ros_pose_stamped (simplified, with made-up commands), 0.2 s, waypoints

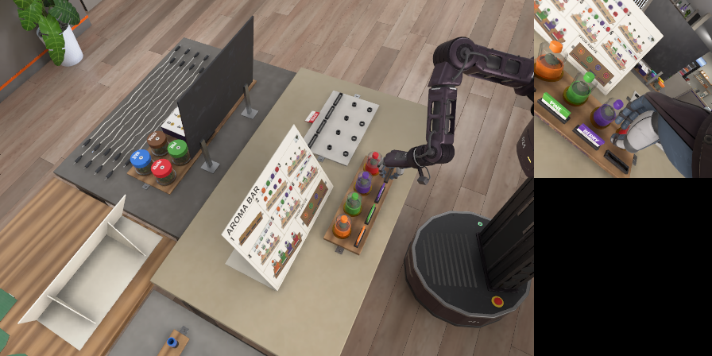R 494 21 120, 6 -3 -100, 92 -38 7, 15, tips 13 25 104, 20 53 105, 5 53 105, -8 34 56, -18 33 50. Base. Camera 733 744 1201, 12 -54 -83, -99 -9 -8
pose: {position: {x: 0.4937, y: 0.0214, z: 0.1201}, orientation: {x: 0.830, y: 0.557, z: 0.017, w: 0.032}}
gripper: {position: 0.0148}
thumb: {thumb_x: 0.0127, thumb_y: 0.0255, thumb_z: 0.1045}
index: {index_x: 0.0196, index_y: 0.0529, index_z: 0.1052}
middle: {middle_x: 0.0051, middle_y: 0.0529, middle_z: 0.1053}
ring: {ring_x: -0.0083, ring_y: 0.0336, ring_z: 0.0557}
little: {little_x: -0.0182, little_y: 0.0328, little_z: 0.0496}
base: {forward: 0.0000, left: 0.0000, turn_left: 0.000}

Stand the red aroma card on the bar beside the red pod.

pose: {position: {x: 0.4942, y: 0.0218, z: 0.1221}, orientation: {x: 0.830, y: 0.557, z: 0.016, w: 0.032}}
gripper: {position: 0.0155}
thumb: {thumb_x: 0.0123, thumb_y: 0.0255, thumb_z: 0.1046}
index: {index_x: 0.0194, index_y: 0.0521, index_z: 0.1052}
middle: {middle_x: 0.0046, middle_y: 0.0533, middle_z: 0.1054}
ring: {ring_x: -0.0083, ring_y: 0.0336, ring_z: 0.0558}
little: {little_x: -0.0180, little_y: 0.0328, little_z: 0.0496}
base: {forward: -0.0001, left: 0.0003, turn_left: 0.001}
